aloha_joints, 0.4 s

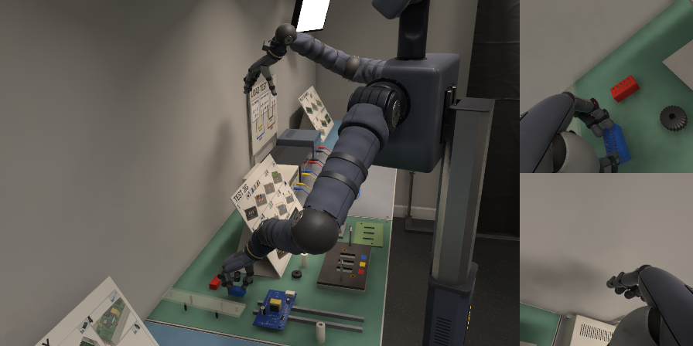R joints 87 34 -61 95 -122 96 -129, 612 -147 511, 0 0 -100, 100 0 0, 96, tips 15 -12 123, 21 106 124, 4 106 125, -13 107 122, -28 104 102. L joints 1 59 -46 108 1 -51 80, 405 337 50, 0 0 -100, -97 -25 0, 28, tips 15 -36 123, 24 -80 125, 6 -77 124, -10 -41 61, -21 -40 55. Torso joints 929. Base. Camera -250 1221 822, 50 -78 -36, -85 -53 -5
[0.022, 1.036, -0.807, 1.883, 0.026, -0.884, 1.394, 0.29, 0.015, -0.036, 0.123, 0.024, -0.080, 0.125, 0.006, -0.077, 0.124, -0.010, -0.041, 0.061, -0.021, -0.040, 0.055, 1.516, 0.588, -1.065, 1.661, -2.131, 1.677, -2.248, 1.00, 0.015, -0.012, 0.123, 0.021, 0.106, 0.124, 0.004, 0.106, 0.125, -0.013, 0.107, 0.122, -0.028, 0.104, 0.102, 0.929, 0.000, 0.000, 0.000]

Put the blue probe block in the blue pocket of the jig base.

[-0.028, 0.967, -0.852, 2.092, -0.094, -1.128, 1.444, 0.11, 0.018, -0.052, 0.117, 0.023, -0.067, 0.124, 0.006, -0.073, 0.124, -0.011, -0.042, 0.060, -0.021, -0.040, 0.054, 1.516, 0.588, -1.066, 1.660, -2.132, 1.676, -2.248, 1.00, 0.015, -0.012, 0.123, 0.021, 0.106, 0.124, 0.004, 0.106, 0.125, -0.013, 0.107, 0.122, -0.028, 0.104, 0.102, 0.929, 0.000, 0.000, 0.000]
